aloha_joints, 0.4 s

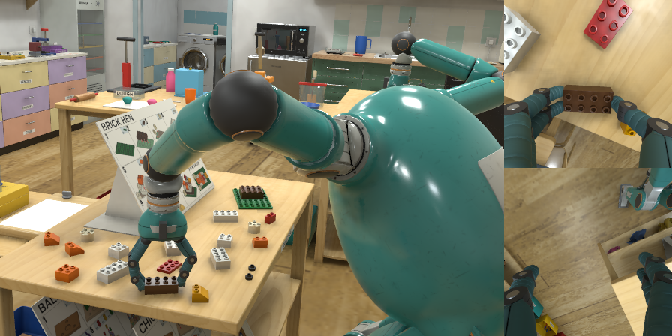R joints 129 145 -73 130 117 -107 -72, 248 -462 944, 0 1 -100, 0 100 1, 126, tips 0 -75 146, 12 74 147, -12 74 147. L joints 98 131 -93 135 -87 59 -107, 300 449 743, 1 1 -100, -68 -73 -1, 58, tips 0 37 145, 12 -38 147, -12 -38 147. Torso joints 315. Base. Camera -402 1117 1251, 58 -77 -28, -79 -61 5
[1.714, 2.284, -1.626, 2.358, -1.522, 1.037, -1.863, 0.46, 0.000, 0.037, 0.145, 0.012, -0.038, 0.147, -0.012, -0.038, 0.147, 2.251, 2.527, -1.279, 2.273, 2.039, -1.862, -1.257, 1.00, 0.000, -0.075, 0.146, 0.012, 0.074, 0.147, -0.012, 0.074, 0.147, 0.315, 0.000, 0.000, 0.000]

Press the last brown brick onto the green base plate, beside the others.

[1.757, 2.311, -1.487, 2.394, -1.417, 1.171, -1.839, 0.34, 0.000, 0.012, 0.139, 0.012, -0.017, 0.143, -0.012, -0.017, 0.143, 2.250, 2.525, -1.280, 2.272, 2.039, -1.861, -1.257, 1.00, 0.000, -0.075, 0.146, 0.012, 0.074, 0.147, -0.012, 0.074, 0.147, 0.315, 0.000, 0.000, 0.000]
